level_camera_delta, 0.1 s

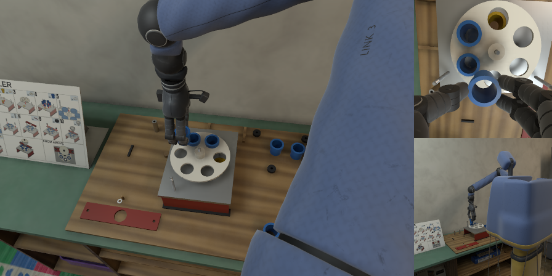R -102 677 553, 0 100 1, -16 1 -99, 37, tips 0 -30 176, 15 30 178, -15 29 178. Camera 907, -3 79 61, 100 4 0

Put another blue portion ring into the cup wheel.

R489514483499485500485t500510497i500491497m500492498
